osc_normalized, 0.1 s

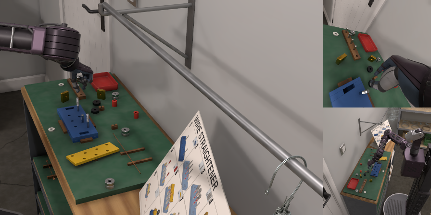R 439 -92 116, 0 0 -100, 92 40 0, 7, tips 12 26 104, 13 54 105, 6 36 60, -8 34 54, -18 33 48. Base. Camera -47 -1505 841, 44 76 -47, 87 -48 3

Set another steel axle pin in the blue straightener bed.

[0.055, 0.157, -0.005, -0.004, 0.001, 0.060, 0.82, 0.000, 0.000, 0.000, 0.000, 0.000, 0.000, 0.000, 0.000, 0.007, 0.000, 0.000, 0.000, 0.000, 0.000, 0.000, 0.000, 0.000, 0.000]
